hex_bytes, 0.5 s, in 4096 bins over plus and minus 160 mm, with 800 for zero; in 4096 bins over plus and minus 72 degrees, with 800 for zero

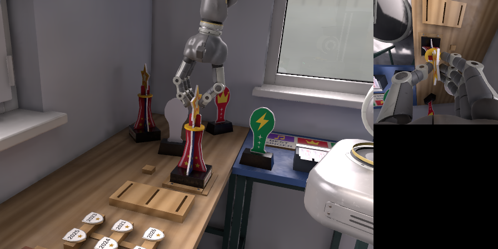R 40 217 876, -13 99 4, -95 -13 27, 13, tips 0 -18 176, 30 18 178, 0 18 178, -30 17 178. Camera 473, 2 32 95, 100 -5 0

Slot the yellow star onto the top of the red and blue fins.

7FF8316A08008008009998006D180180091380080091D8078009137F8
